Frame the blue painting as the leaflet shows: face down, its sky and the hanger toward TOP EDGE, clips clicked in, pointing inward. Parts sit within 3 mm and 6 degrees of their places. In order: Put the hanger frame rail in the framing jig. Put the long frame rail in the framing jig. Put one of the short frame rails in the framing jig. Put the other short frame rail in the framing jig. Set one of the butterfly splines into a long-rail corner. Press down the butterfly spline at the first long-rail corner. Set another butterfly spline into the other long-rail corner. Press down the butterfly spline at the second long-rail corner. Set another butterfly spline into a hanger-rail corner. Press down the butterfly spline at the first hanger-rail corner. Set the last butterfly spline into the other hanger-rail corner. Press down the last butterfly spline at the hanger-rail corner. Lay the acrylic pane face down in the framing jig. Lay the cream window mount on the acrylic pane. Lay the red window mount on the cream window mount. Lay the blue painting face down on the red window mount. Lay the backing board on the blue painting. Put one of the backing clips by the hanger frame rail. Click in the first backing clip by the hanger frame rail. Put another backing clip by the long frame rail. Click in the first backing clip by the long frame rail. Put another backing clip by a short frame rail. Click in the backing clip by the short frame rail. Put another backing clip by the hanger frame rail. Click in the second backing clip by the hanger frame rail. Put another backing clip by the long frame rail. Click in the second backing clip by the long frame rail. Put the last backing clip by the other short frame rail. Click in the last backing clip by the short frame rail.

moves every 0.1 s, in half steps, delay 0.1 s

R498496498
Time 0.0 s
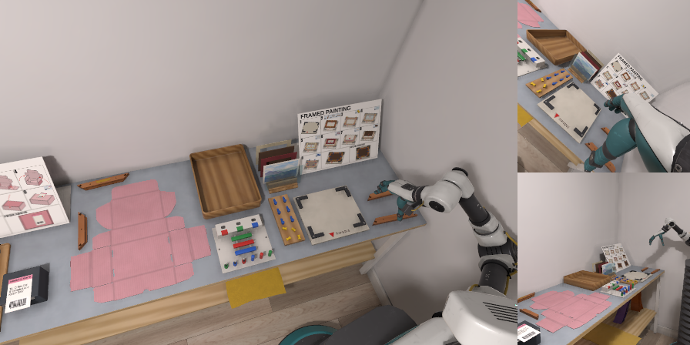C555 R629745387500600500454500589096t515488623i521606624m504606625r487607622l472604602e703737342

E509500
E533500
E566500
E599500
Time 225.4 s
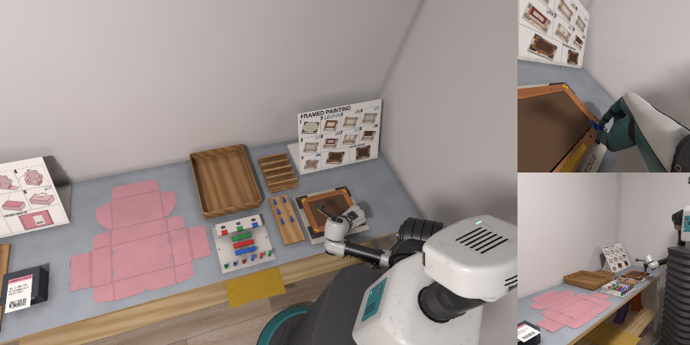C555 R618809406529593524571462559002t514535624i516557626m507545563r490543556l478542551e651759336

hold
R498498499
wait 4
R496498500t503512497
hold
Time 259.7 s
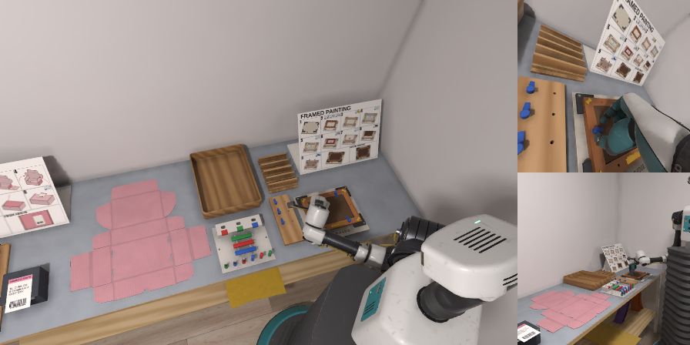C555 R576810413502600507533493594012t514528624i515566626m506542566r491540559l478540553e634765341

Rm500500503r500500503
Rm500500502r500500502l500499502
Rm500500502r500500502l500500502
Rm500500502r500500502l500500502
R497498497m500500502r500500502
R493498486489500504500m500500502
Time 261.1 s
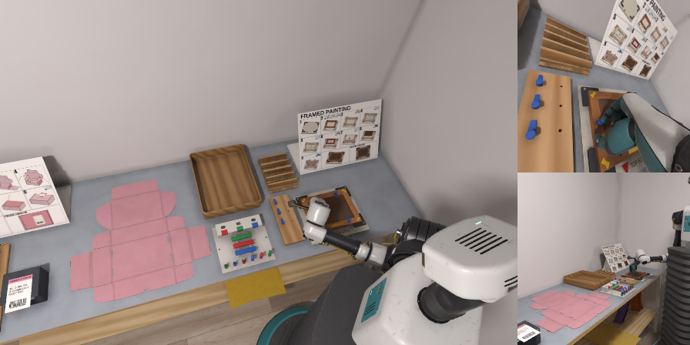C555 R575812409498600497533504594012t515527624i515565625m506543574r490540565l479539559e634764342

R500518496
Ri499502501
Ri499503501
R499516493
R499504493i499504502
R499492493i499504502
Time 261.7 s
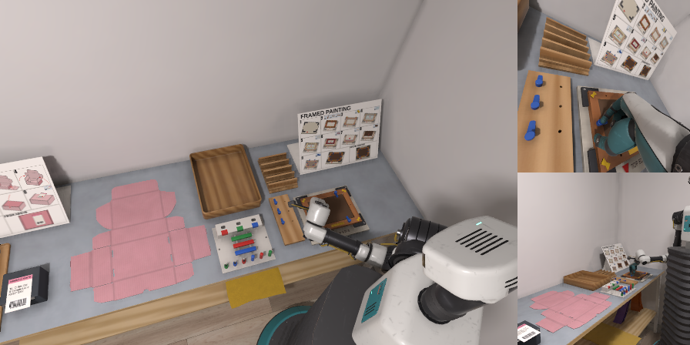C555 R575812410498600497533503594012t515527624i515565625m507543574r490540565l479539559e634765342

R498476495
R489464499500502500500
R451476510503524497500i500499499
R408496517508546493500
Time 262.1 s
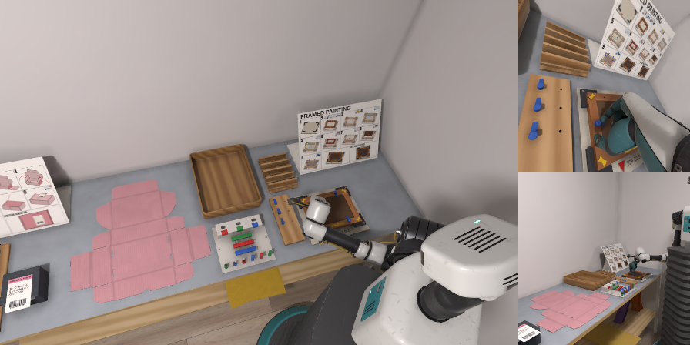C555 R574808410498600496536504593014t515527624i514568626m507543574r490540565l479539559e634764343

R385502520509554491500i500498499
R387504520510552493500i500499500
R408504519509546495500
R432508513506534496500
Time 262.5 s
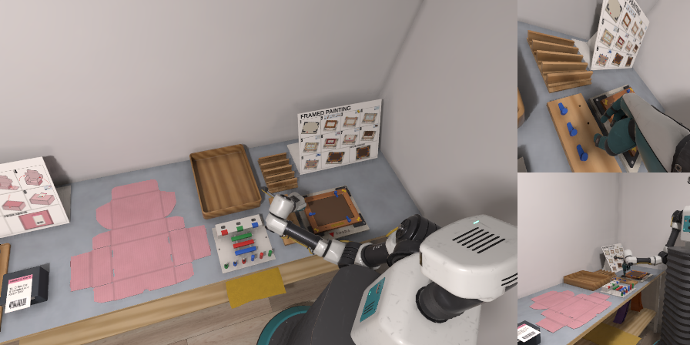C555 R551809414503600502569496573013t515527624i515566626m506543574r490540566l479539559e599766344

R459510508503522497500
R485510500
R497506497
R502504496
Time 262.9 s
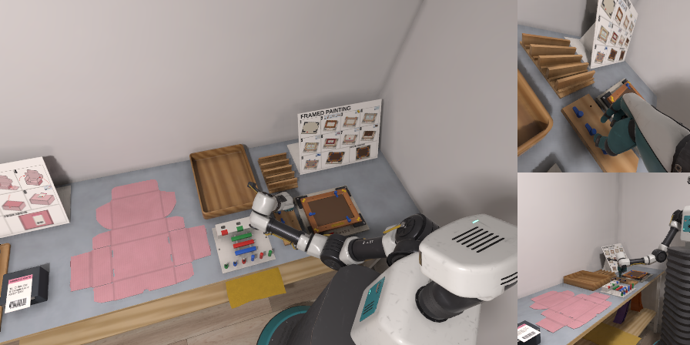C555 R543811416506600504578493562013t515527624i515566626m506543574r490540566l479539559e583760347

hold
hold
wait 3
R503496499
hold
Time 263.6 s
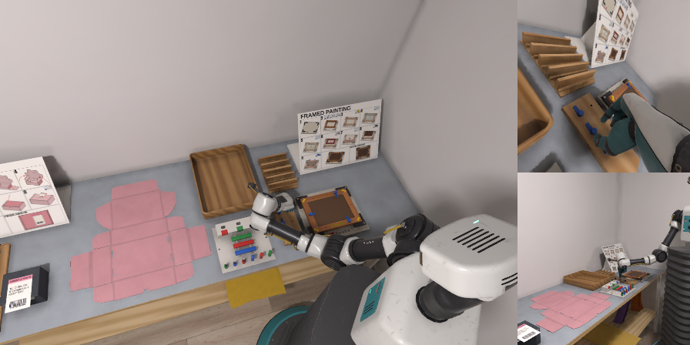C555 R543812416505600504578493563013t515527624i515566626m506543574r490540566l479539559e583760347

hold
R502496496
hold
R501498498
R501510498
R501522498503500499500
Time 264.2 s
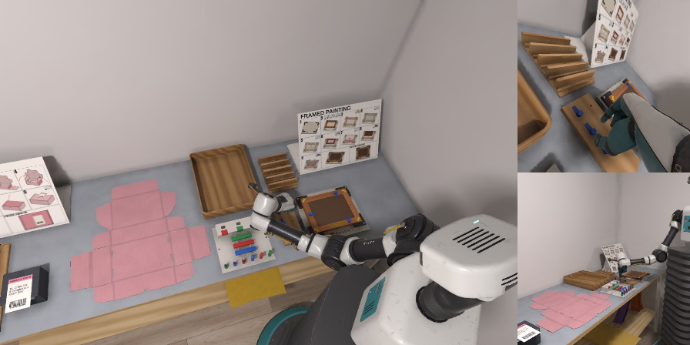C555 R544812416505600504578493563013t515527624i515566626m506543574r490540566l479539559e584760347

R501526498
R499520497
R499510497
hold
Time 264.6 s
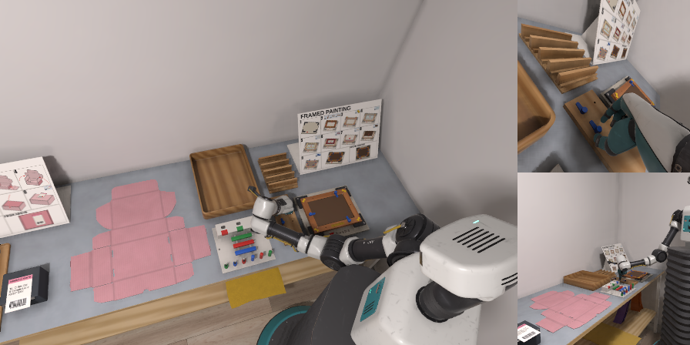C555 R544818416506600505578492562013t515527624i515566626m506543574r490540566l479539559e583760347

R501496498
hold
Rt500504500i501494500
R501498498499498502500
Rt500504500i501493500
R503498499t500504500i500494500
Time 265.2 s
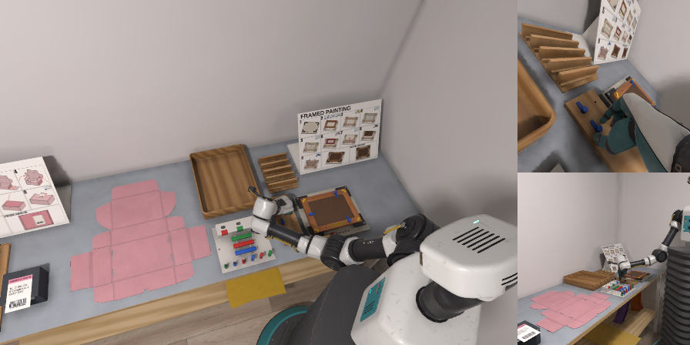C555 R543818416505600505577493563008t515530624i515562626m506543574r490540566l479539559e583760347

Rt500504500i500494500
R501498498t500504500i501494500
Rt500501500i500496499
Rt500506498i501493497m500500499r500501499
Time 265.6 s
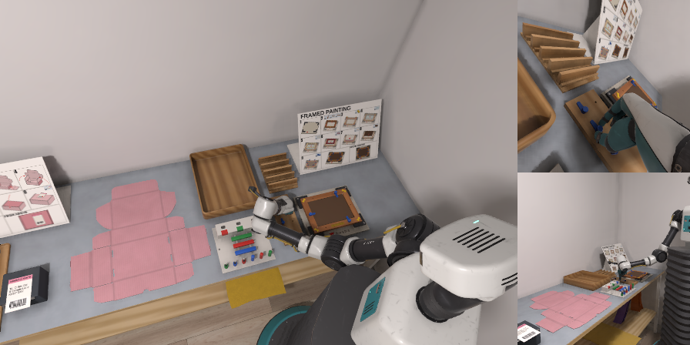C555 R544818416505600504577493563003t515532625i516557626m506543574r490540566l479539559e583760347

Rt501510496i502489495m500500497r500500497l500500497
R501494498t501512496i502489496l501500497
R499488497t502512496i502489496m500500497r500500497
R501478498m500500497r500500497l501501498
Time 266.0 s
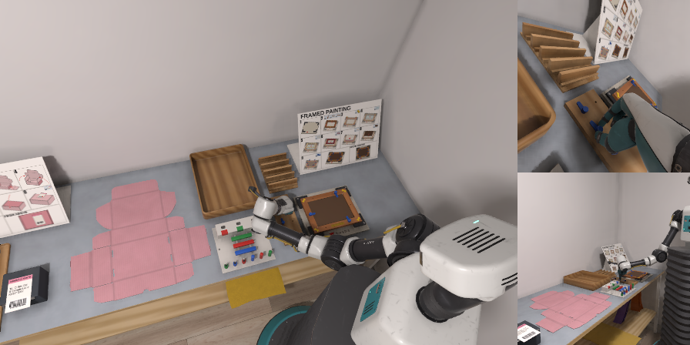C555 R544818416505600504577493563002t515533624i516555625m506543572r490540563l479539557e584760347

R504470495m500500497l500500498
R527454488500500504500m500500497r500500497l500500498
R556444479500500509500m500500497r500500497l500500498
R585458469502500514500
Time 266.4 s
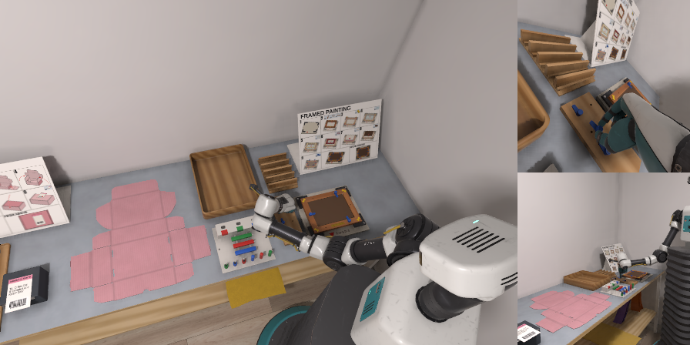C555 R546812415504600504577494563002t515533624i516556625m507544568r490540560l479540555e587762346

R606482461502500519500m500500497r500501498l500501498
R619494458502500521500
R618494460502500521500
R613496460502500521500m500501498r499501499l500501499
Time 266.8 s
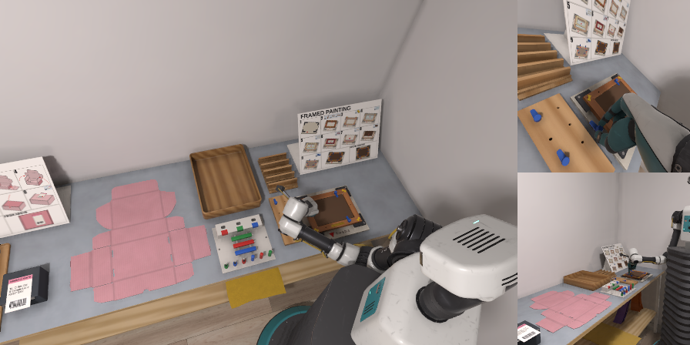C555 R564807409492600506577502563002t515533624i516556625m507544565r491540558l479540553e616767340

R609496460502500519500
R588502466501500516500
R557510476499500511500t503511497r500502499
R528514487
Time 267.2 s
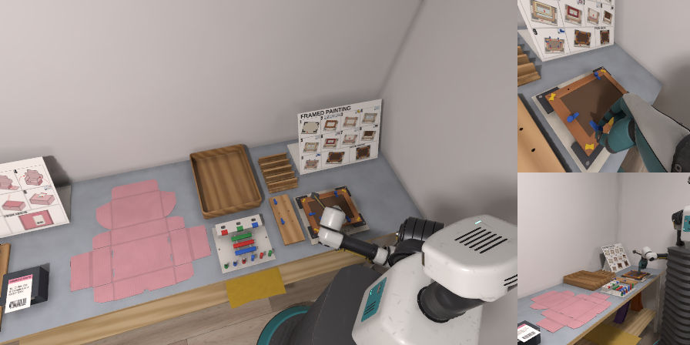C555 R590807400476597508576514564002t515533624i516556625m507545563r490541557l478542551e651759339

R506514496
R498508499
R496502500
R498500499
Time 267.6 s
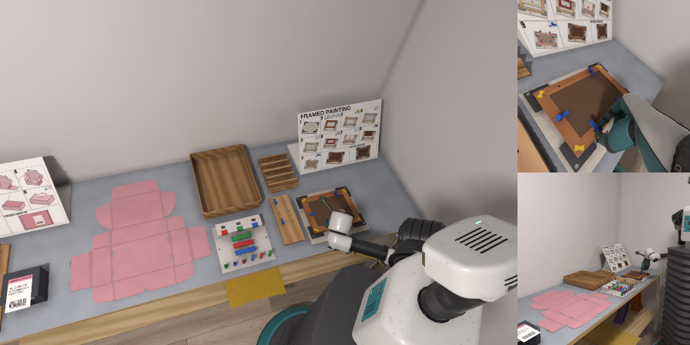C555 R594810399474596507576516563002t516533624i516556625m507545563r490543556l478542551e656756338

hold
hold
hold
hold
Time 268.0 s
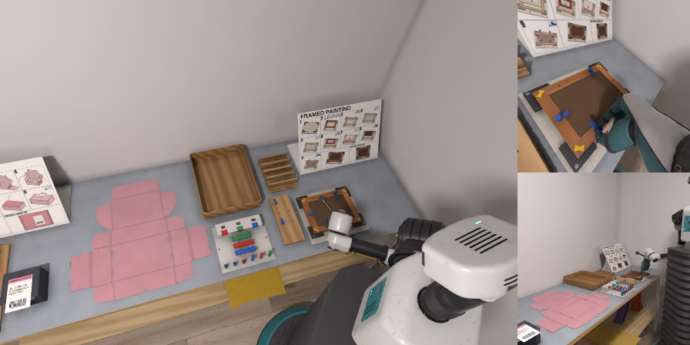C555 R594810399474596507576516563002t516533624i516556625m507545563r490543556l478542551e656756338

hold
R496498500
R494498499
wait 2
R498508499500512504500
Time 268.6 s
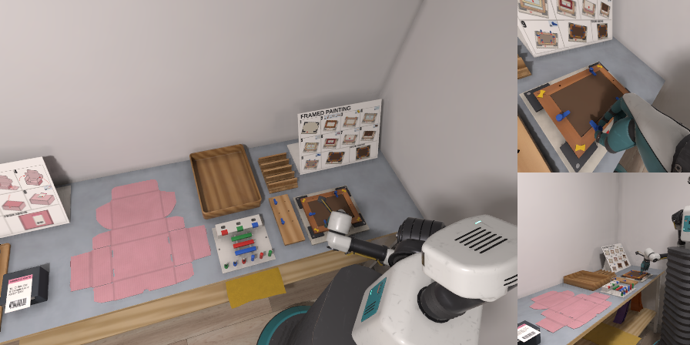C555 R593810399474596507576516563002t516533624i516556625m507545563r490543556l478542551e655756338

R500516500500520509500
R498514499499514506500
R498508499
R501504498
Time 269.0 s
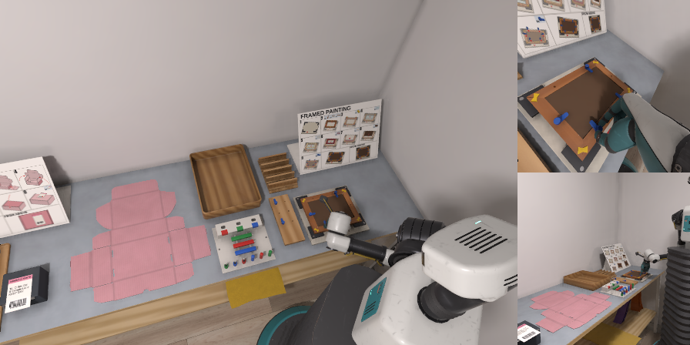C555 R593813399471595509581519556002t516533624i516556625m507545563r490543556l478542551e655757338

R505500498500500496500
R498498499498500481500
R486498502495500467500
R479496503494500460500
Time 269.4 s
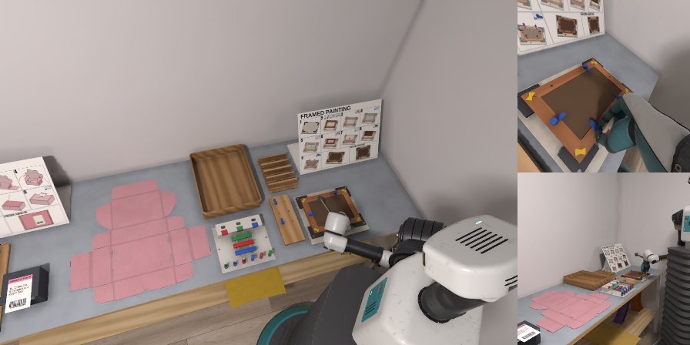C555 R594814399480598508582512556002t516533624i516556625m507545563r490543556l478542551e652758337

R479496502496500461500
R485498500498500475500
R495502497
R498504499
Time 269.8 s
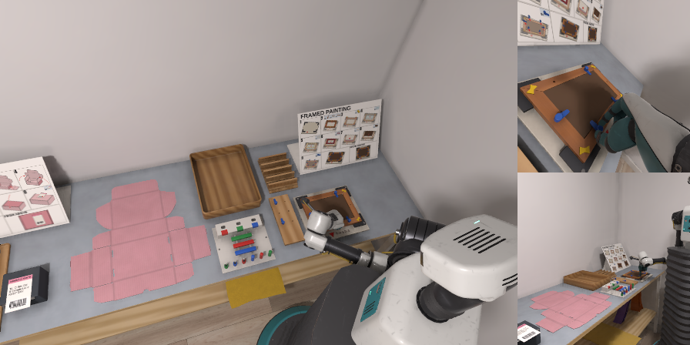C555 R592814399502600506583496555002t515533624i516556626m507545563r490543556l478542551e635765335

R499506497
R496504498
hold
hold
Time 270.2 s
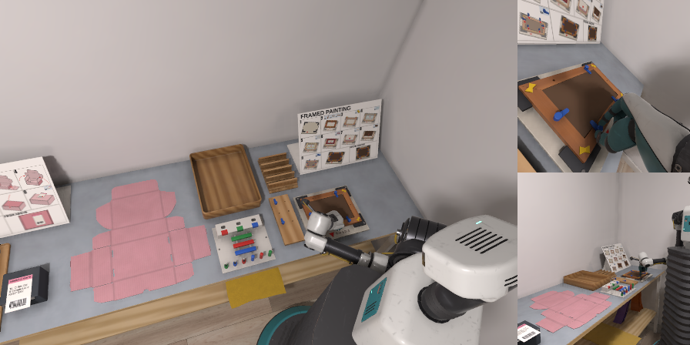C555 R592815399502600506583495555002t515534624i516556626m507545563r490543556l478542551e634765334

R498500499
R500500500
hold
hold
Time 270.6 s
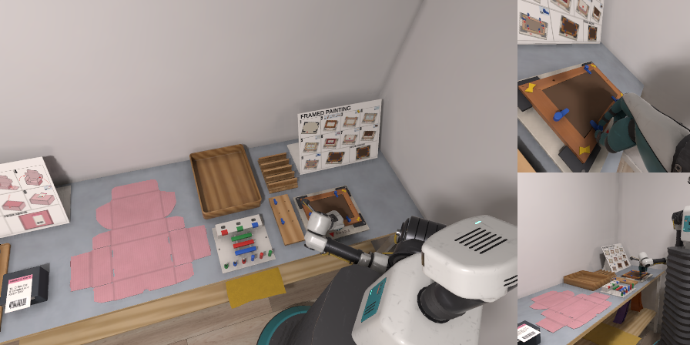C555 R592815399502600506583495555002t515534624i516556626m507545563r490543556l478542551e635765334

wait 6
R501498498t501506498i501494498
Rt499500500i500499500
R498498499t500498500i500502500
R498494499t500496500i499504500
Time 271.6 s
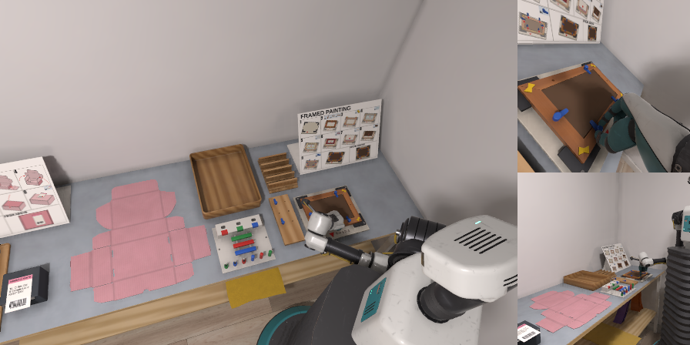C555 R593815399502600506583495555003t515533624i516556626m507545563r490543556l478542551e635765334

R498478499t500493500i499510499m500500502r500499502l500499501
R498464499t500493500m500499505r500500504l500498504
R498472499t500498500m500499504r500499503l500499503
R498488499i500502500m500499507r500498506l501499505
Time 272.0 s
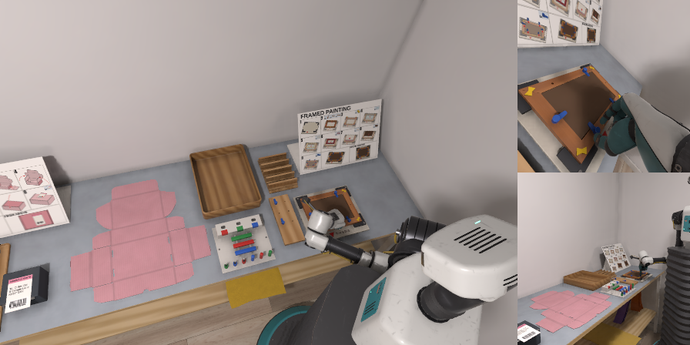C555 R592811399501600506583496555013t515526624i515564625m507544565r490542558l478541553e636765335

R498494499m500501504r500498505l501499504
Rm499501504l501499504
Rm499500502r500500502
Rm500500502r500500502l500500502
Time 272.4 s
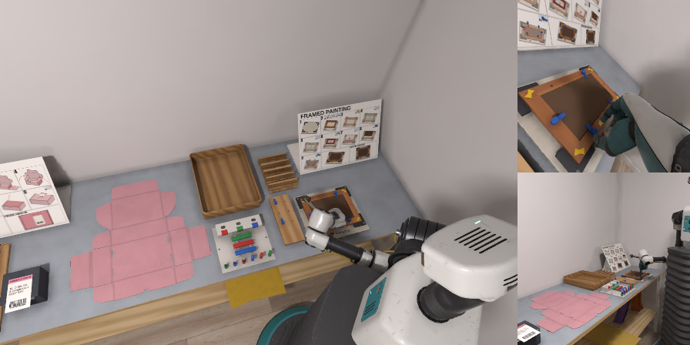C555 R593809399502600506583495555014t515527624i515567625m507544571r490540563l479539557e636765336

R495498497497500501500m500500502l500500501
R480500491490500507500m500500502
R467502485484500510500
R475506488488500508500
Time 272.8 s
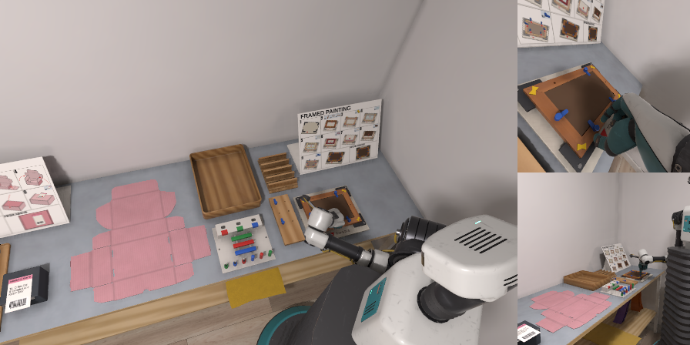C555 R590810398498600501583501556013t515527624i516567625m506544574r490540566l479539560e635765336

R489508495
R498512499
R500512500
R501514498
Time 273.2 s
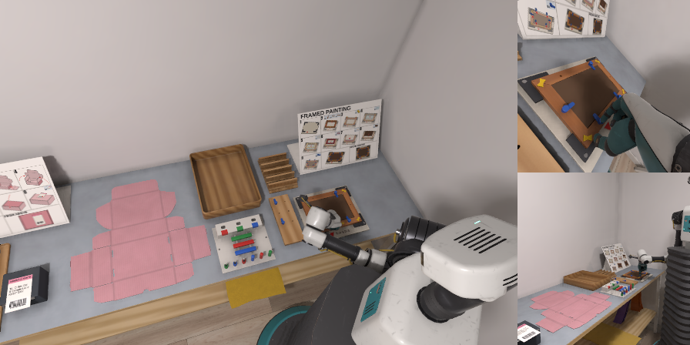C555 R588812397496600497583505555013t515527624i516566625m506544574r490540566l479539560e633766336

R502516496i499501501
R500516496497500501500
Ri499503502
Ri499504502
Ri499505502
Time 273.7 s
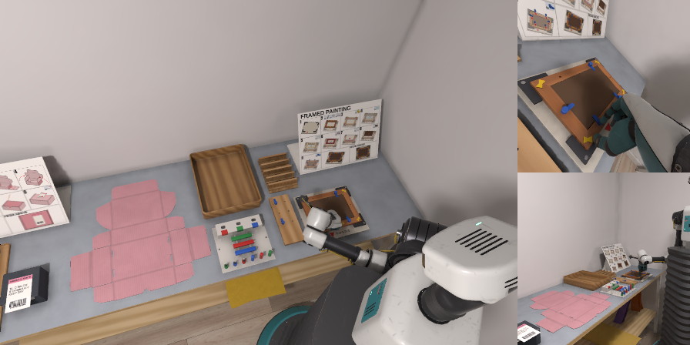C555 R588812397496600499583504555012t515527624i515563625m506544574r490540566l479539560e633765336

R498514495
R496504494i499506502
R495490496i499507502
R497474497
R492464503i499502500
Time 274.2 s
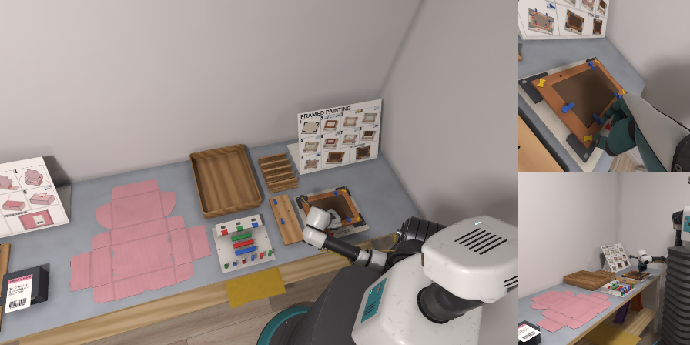C555 R588812397496600497583505555014t515527624i515567626m506544574r490540566l479539560e633766337

R456476524501498498500i500498499
R416492549503496495500i500497499
R396500562505494494500
R393502565505494494500
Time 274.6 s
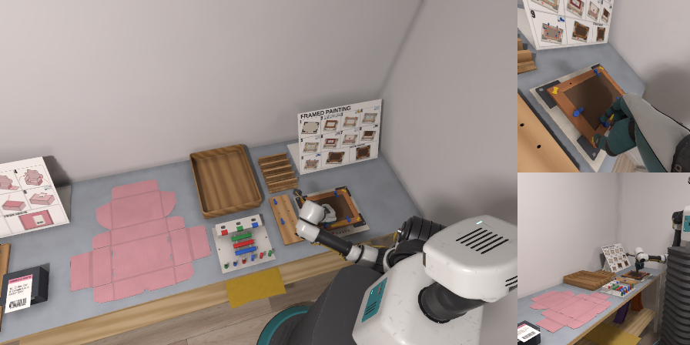C555 R579807402498600498582503557014t515527624i515568626m506544574r490540566l479539560e623767341

R398502563504494495500
R398500563504494495500
R402502560507494494500
R404502559507494494500
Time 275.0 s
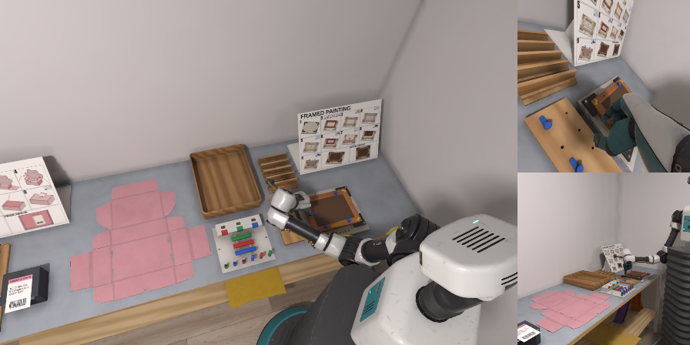C555 R556808417502600501580498560013t515527624i515567626m506544574r490540566l479539560e596764349

R424504544
R449508529503498499500
R476512513
R495510502502498501500
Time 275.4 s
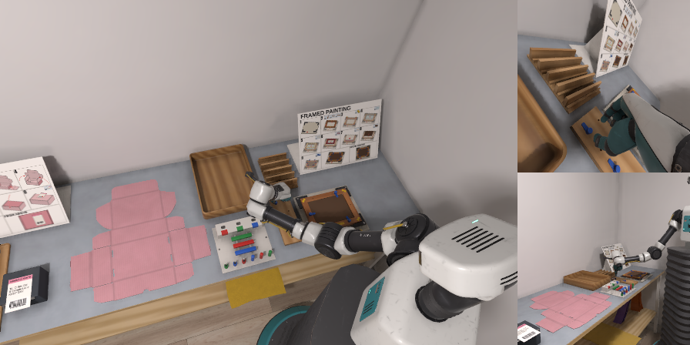C555 R539810427506600503578493562013t515527624i515567626m506544574r490540566l479539560e577754356

R503506497
hold
R501498498
hold
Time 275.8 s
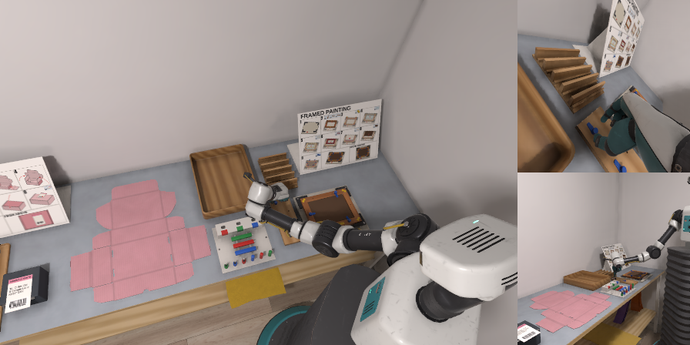C555 R539812428506600504577493563013t515527624i515567626m506544574r490540566l479539560e576754356

hold
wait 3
R504496495
R506494496
hold
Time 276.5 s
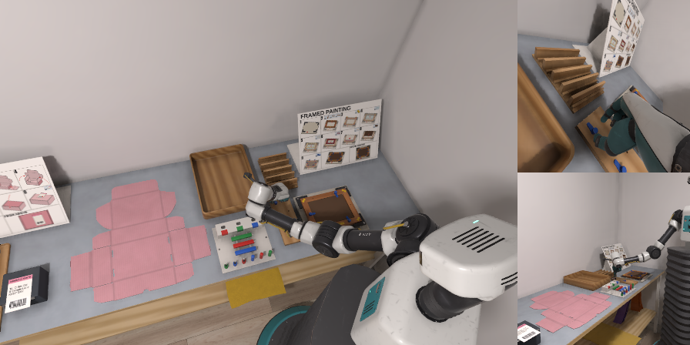C555 R539812428506600504577493563013t515527624i515567626m506544574r490540566l479539560e576754356

hold
R502500496
R505512498
R508524497
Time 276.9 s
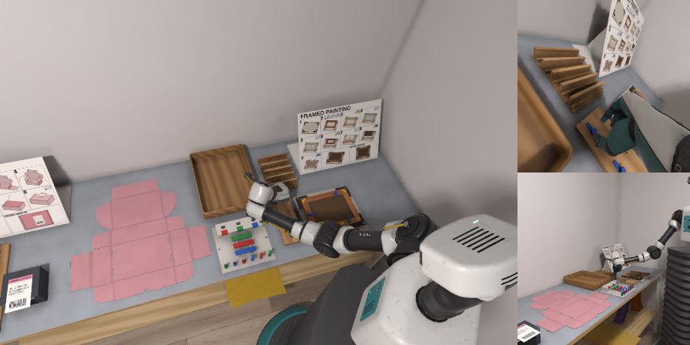C555 R539813428505600504577493563013t515527624i515567626m506544574r490540566l479539560e577754356

R508526497502500501500
R503520497
R502510496
hold
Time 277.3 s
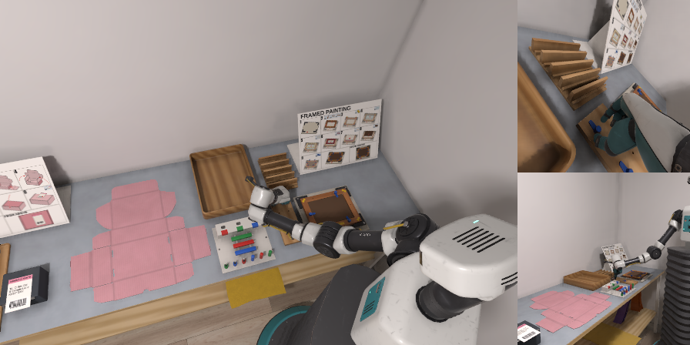C555 R541818428505600505577493563013t515527624i515567626m506544574r490540566l479539560e577754356

hold
R501494498500498500500t500503501i501493500
hold
R500496500t500504500i501493499
Rt500506500i501493500
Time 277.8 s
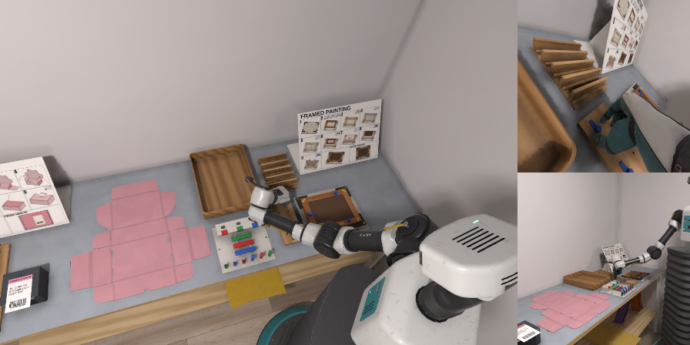C555 R540818428505600505577493564009t515529625i516562626m506544574r490540566l479539560e577755356

R501496498t500506500
Rt500505500i500495500
Rt500503499
Rt501507497i501492497m500500499r500500499l500500499
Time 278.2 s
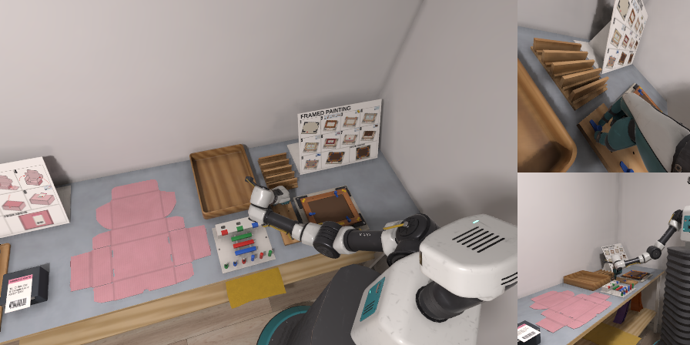C555 R540818428505600505577493564003t515533625i516557626m506544574r490540566l479539560e577754356

R501494498t501511496i502489496m500500497r500500497l501500497
R501488498t501513496i502488495
R501478498t501513496m500500497r500500497
R503470497500496500500m500500497r500500497l501500497
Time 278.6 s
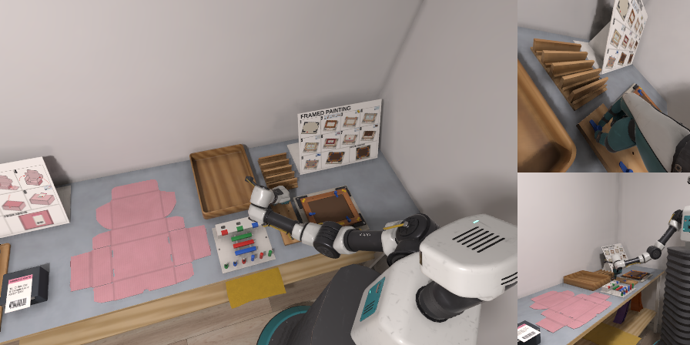C555 R540818428505600505577493564002t515533624i516556626m506544572r490540564l479539558e577755356

R509456500497480501500t501513496m500500497
R520446500497460503500m500500497r500500497
R528460502496442505500m500500497r500500497l500500498
R534482503495432506500
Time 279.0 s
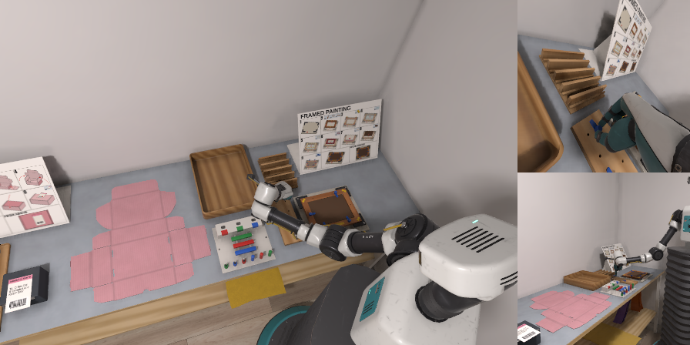C555 R542811428504600504570494571002t515533624i516556625m506544569r490540561l480539555e585759354

R536494503495428506500m500500497r500501498l500501498
R534494503497426507500
R531496504497426507500
R531496504495426506500m500500497r499501499l500501499
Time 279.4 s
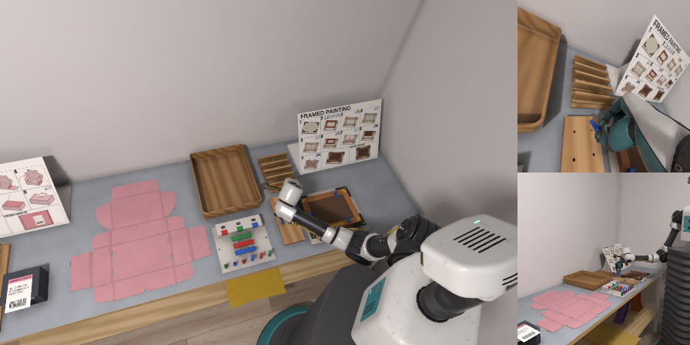C555 R549807429499600501526500597002t515533624i516556625m506544566r491540558l479540553e609764354

R533496504495426506500
R533496504494426508500
R533496504493426506500m500501499r500501499l500501499
R531496505492426503500
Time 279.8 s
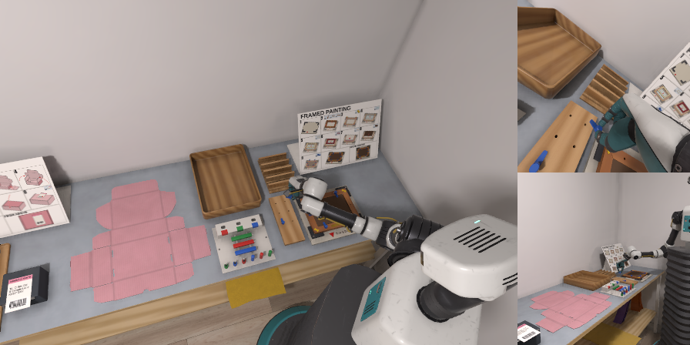C555 R557807430495600494463503593002t515533624i516556625m506544563r490541557l479541552e635757364

R530496507493428501500
R530496507491432500500
R530496507492432498500
R527496508493434497500
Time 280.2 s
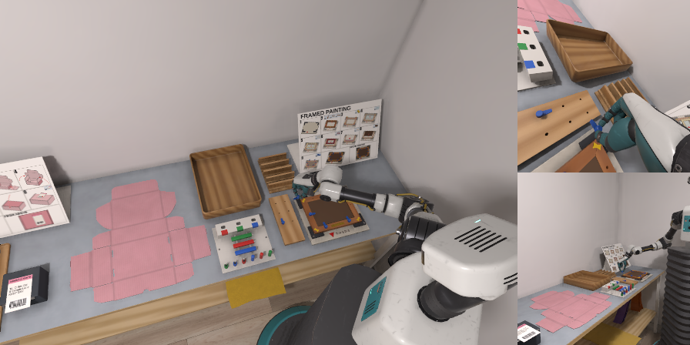C555 R563807431499599488424507565002t515533624i516556625m506545562r490542556l478542551e649740379

R527496508494432495500
R528496506494430495500
R527496504494430495500
R529494504492428494500
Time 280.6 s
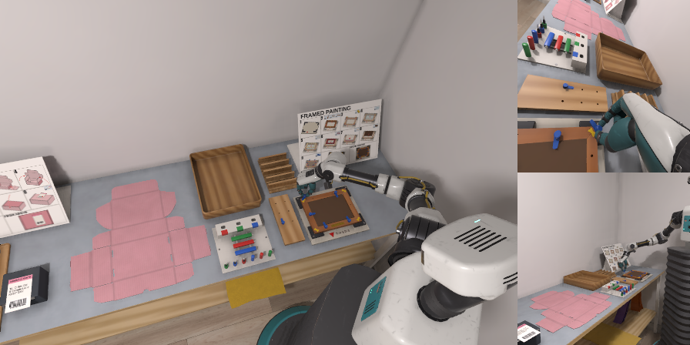C555 R569807432509598485402512519002t515533624i516556625m506545562r490542556l478542551e647731388

R529496504492426494500
R528498502492426494500
R526500501494434495500
R520506500495450496500
